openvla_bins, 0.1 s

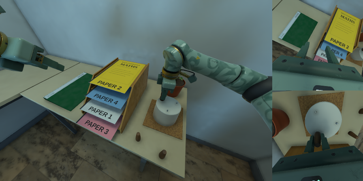R 138 25 463, -1 73 68, -23 66 -71, 22. L -296 -84 318, 9 12 99, 99 12 -10, 55. Base. Head -9 43. Camera 468, 0 -74 -68

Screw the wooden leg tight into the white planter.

128 128 128 128 129 129 86 128 128 128 128 128 128 128 128 128 128 128 128
